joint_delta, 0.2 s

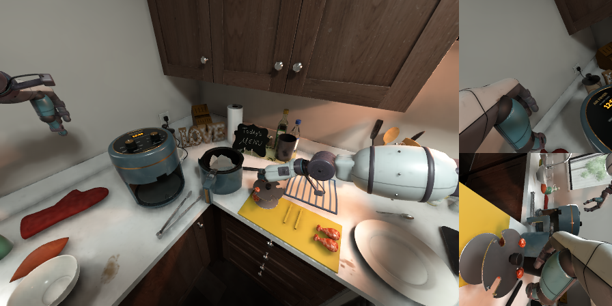R joints 105 64 -115 116 89 -11 -69, 663 -173 1047, 74 14 -66, -17 99 1, 22, tips 22 28 153, 23 87 155, 9 55 88. L joints 15 108 4 120 61 -66 73, 599 550 1330, 21 13 -97, -82 -51 -25, 49, tips 22 -23 153, 30 -93 154, 6 -93 154. Torso joints 552. Base. Head 0 36. Camera 138 0 1547, 81 0 -59, 0 -100 0

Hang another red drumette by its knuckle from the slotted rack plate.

R467515557526262445791499t500500500i500500500m500500503 L500501501500501500500499t500500500i500500500m500500500 B500500500
